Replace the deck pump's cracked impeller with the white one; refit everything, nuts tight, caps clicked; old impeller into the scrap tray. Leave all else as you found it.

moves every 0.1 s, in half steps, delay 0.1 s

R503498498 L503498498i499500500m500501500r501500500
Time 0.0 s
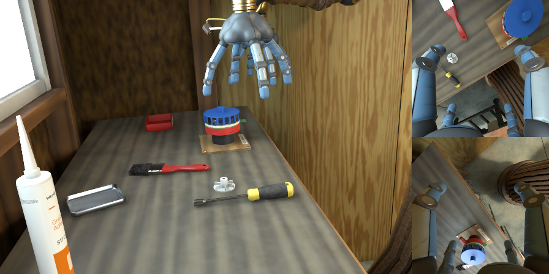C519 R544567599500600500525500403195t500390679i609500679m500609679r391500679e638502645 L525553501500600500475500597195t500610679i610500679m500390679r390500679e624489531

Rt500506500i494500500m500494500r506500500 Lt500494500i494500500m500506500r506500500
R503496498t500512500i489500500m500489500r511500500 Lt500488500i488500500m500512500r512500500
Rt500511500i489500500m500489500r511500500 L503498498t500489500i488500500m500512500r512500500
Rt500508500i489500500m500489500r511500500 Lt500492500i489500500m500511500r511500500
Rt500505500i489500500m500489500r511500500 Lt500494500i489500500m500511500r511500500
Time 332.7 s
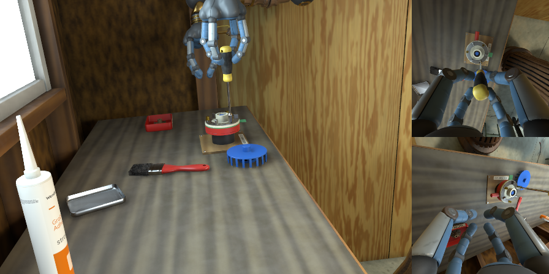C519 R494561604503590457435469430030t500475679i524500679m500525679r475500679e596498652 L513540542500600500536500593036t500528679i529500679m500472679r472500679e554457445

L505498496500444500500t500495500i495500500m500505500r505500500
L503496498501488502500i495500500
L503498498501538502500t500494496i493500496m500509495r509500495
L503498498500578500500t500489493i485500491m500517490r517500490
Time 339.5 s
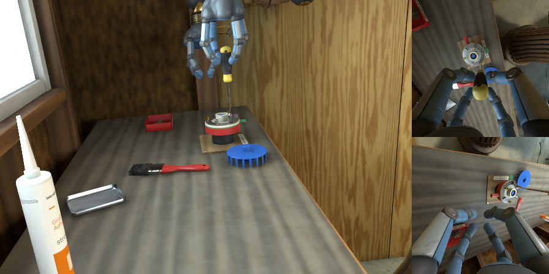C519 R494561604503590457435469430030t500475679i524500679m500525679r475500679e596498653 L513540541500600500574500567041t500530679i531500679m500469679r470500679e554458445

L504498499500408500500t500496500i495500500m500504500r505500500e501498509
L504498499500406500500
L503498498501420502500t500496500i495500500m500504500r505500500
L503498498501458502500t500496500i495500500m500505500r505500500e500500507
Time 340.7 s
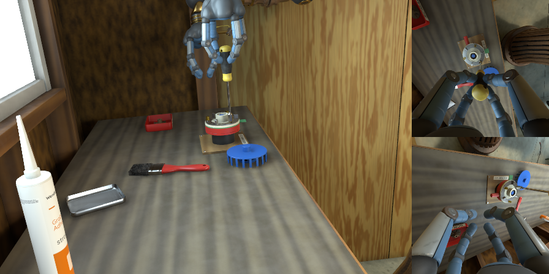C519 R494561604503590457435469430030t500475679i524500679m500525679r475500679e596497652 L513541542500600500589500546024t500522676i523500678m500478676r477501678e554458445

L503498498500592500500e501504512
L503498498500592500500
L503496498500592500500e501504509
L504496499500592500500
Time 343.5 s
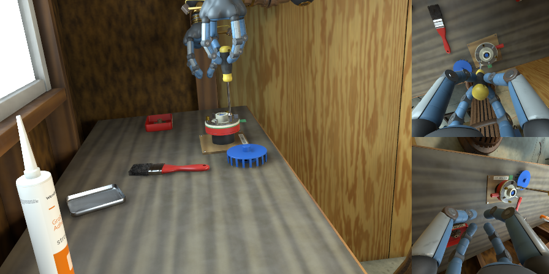C519 R494561604503590457435469430030t500475679i524500679m500525679r475500679e596498653 L513540542500600500449500586030t500525676i526499678m500475676r474501678e554462445

Li503500500r497500500
L503498498500484500500t500503501i503500501m500497501r497499501
L503498498500446500500t500504501i503500501m500496501r497499501e499496513
L503498498500416500500t500504502m500496502
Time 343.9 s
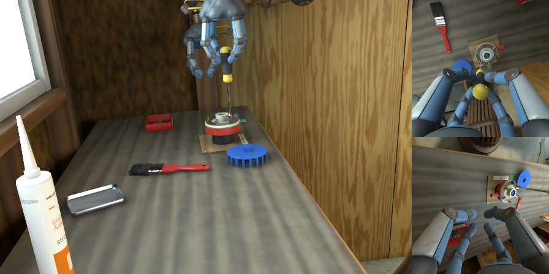C519 R494561604503590457435469430030t500475679i524500679m500525679r475500679e596498653 L513541541500600500434500575036t500528677i529499678m500472677r471500678e554462445

L503498498500406500500e499498513
L503498498500406500500r499500501
L504496499500404500500m500499500
L504498499500404500500e499502513
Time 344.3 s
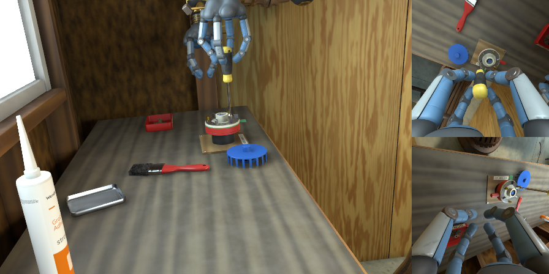C519 R494561604503590457435469430030t500475679i524500679m500525679r475500679e596498653 L513540541500600500402500522041t500531679i530499678m500470679r470500679e554461445

L503498498500406500500i501501501
L503498498500406500500e500500510
L503498498500404500500
L503498498500404500500e500502510
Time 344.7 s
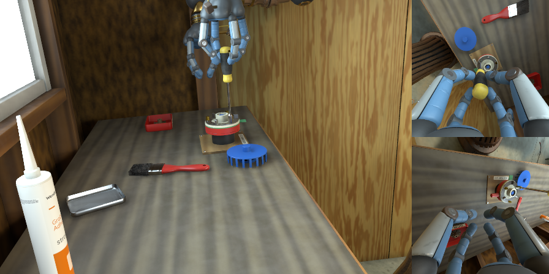C519 R494561604503590457435469430030t500475679i524500679m500525679r475500679e596498653 L513540542500600500418500443041t500531679i531500679m500469678r469500679e554461445

L503498498500404500500
L503498498500404500500e500502510
L503498498500406500500
L503498498500406500500e499500513
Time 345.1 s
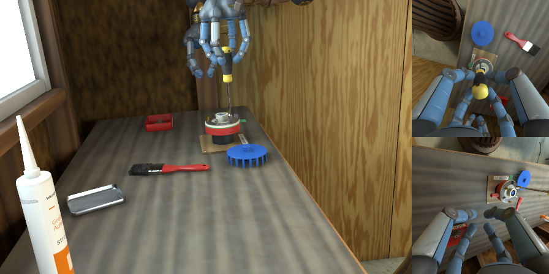C519 R494561604503590457435469430030t500475679i524500679m500525679r475500679e596498653 L513541541500600500468500405041t500531679i531500679m500469678r469500679e554461445

L503498498500404500500
Re489500495 L503498498500404500500e501500512
L503498498500406500500
L503496498500406500500e501498509
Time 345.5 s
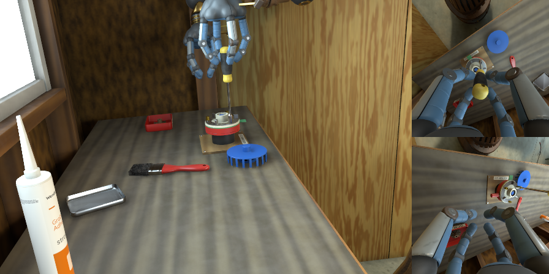C519 R494561603503590457435469430030t500475679i524500679m500525679r475500679e596498653 L513541541500600500547500412041t500531679i531500679m500469678r469500679e554460445

L503498498500404500500
L503498498500406500500e500502510
L504498499500408500500
Re489498495 L503498498500408500500e501498509
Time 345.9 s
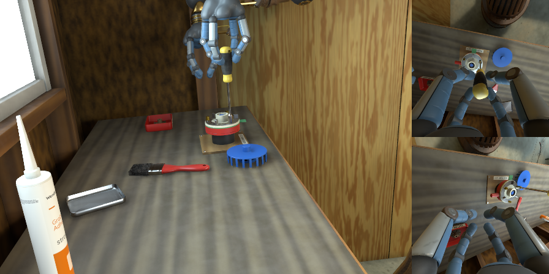C519 R494560604503590457435469430030t500475679i524500679m500525679r475500679e596497653 L513540542500600500594499465041t500531679i531500679m500469678r469500679e554460445

L503500498500406500500
L503496498501406502500e501498504
L503498498501408502500
L503498498500408500500e502500506
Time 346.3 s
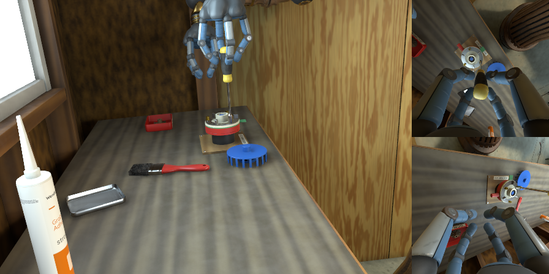C519 R494561604503590457435469430030t500475679i524500679m500525679r475500679e596498653 L512541542500600500594500535041t500531679i531500679m500469678r469500679e554459445

L505498496500406500500
L503498498500406500500e501496509
L504498499500406500500t500495500i494500500m500504501r506500500
L504496499500406500500e501498509
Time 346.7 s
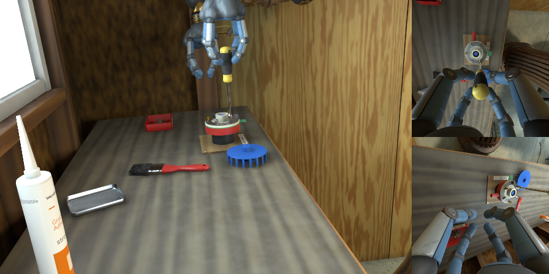C519 R494561604503590457435469430030t500475679i524500679m500525679r475500679e596498653 L513541541500600500547500588040t500529679i530500679m500470679r470500679e554457445

L503498498501420502500t500495500i494500500m500505500r506500500
L503498498501456502500t500499499i498500499m500502499r502500499
L503498498500504500500t500495497i491500496m500509496r508500496
L503498498500552500500t500489494i483500491m500516491r517500491e501502509
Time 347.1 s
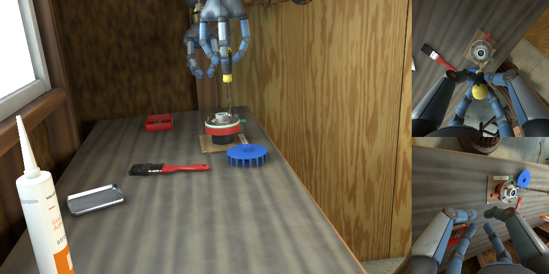C519 R494561603503590457435469430030t500475679i524500679m500525679r475500679e596497653 L513541541500600500516500599031t500525678i525500679m500475678r475500679e554457445

L503498498500584500500t500484492i476500487m500523488r523500487
L503496498500596500500i478500487m500521488
L503496498500596500500t500486493e500510510
L503496498500594500500i479500488
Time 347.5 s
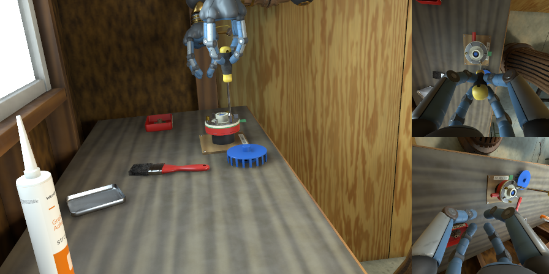C519 R494561604503590457435469430030t500475679i524500679m500525679r475500679e596498653 L513541542500600500574500567027t500523677i523500678m499476678r476500678e554458445

L503496498500596500500e501504509
L503498498500596500500m502521489
L503498498500594500500e501504509
L504498499500594500500
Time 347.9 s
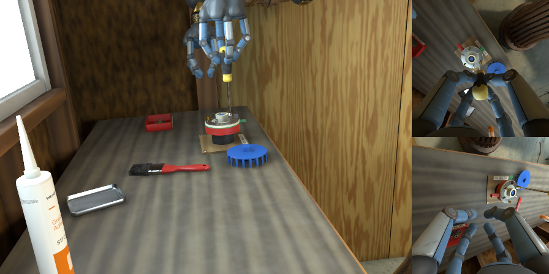C519 R494561604503590457435469430030t500475679i524500679m500525679r475500679e596497653 L513541541501600500600499500027t500523678i523500678m499476678r476500678e554459445

L503498498500596500500e501506509
L503498498500596500500
L503496498501596502500e500504510
L504496499501596502500
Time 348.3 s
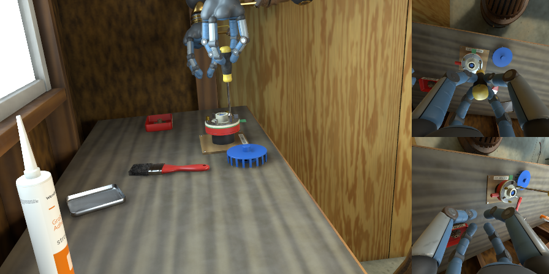C519 R494561604503590457435469430030t500475679i524500679m500525679r475500679e596497653 L513541541501600500580499440027t500523678i523500678m499476678r476500678e554460445

L503496498500594500500
L503498498500594500500e499506513
L503498498500596500500
L503498498500596500500e500504510
